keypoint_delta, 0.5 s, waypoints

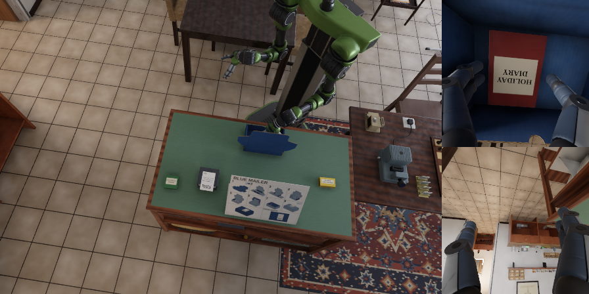R 106 1629 1358, -60 80 -2, 13 7 -99, 126, tips 0 -75 146, 12 74 147, -12 74 147. L 404 1757 881, -3 96 -28, -99 0 11, 101, tips 0 60 145, 12 -59 147, -12 -58 146. Base. Camera 1797, 5 90 43, 100 -5 0

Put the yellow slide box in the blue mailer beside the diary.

R500500499t500500500i500500500m500500500 L492430507541514492532489537t500501500i500499500m500501500 B500500499
